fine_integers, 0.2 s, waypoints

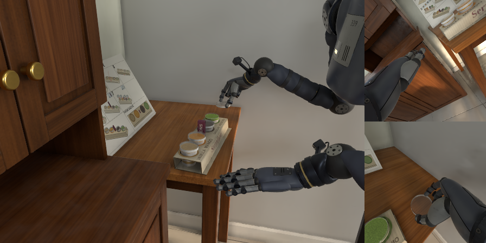R 421 -372 882, 44 19 -88, 40 -92 0, 36, tips 15 12 124, 15 79 125, 7 45 63, -10 43 56, -22 42 51. L 319 199 828, 31 -3 -95, -95 11 -31, 31, tips 55 -104 74, 27 -144 97, 4 -155 100, -18 -145 97, -40 -123 85. Base. Camera 394 803 1302, 16 -90 -40, -99 -17 -1
42071,-37197,88240,-28847,-6075,-7437,3557,1532,1151,12448,1549,7930,12542,659,4486,6267,-1010,4313,5566,-2190,4151,5052,31941,19909,82766,-19416,21690,-3406,3104,5546,-10361,7449,2665,-14386,9652,396,-15544,9994,-1767,-14537,9742,-4025,-12285,8504,0,0,0

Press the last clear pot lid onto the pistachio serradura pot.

43746,-32753,88533,-28773,-6208,-7428,2065,1653,3574,12042,1726,5570,12057,660,4492,6264,-1022,4339,5545,-2122,4058,5113,31973,19936,82783,-19288,21849,-3433,3138,5551,-10357,7451,2670,-14383,9656,424,-15576,9958,-1835,-14552,9727,-4034,-12207,8580,2,-3,-4
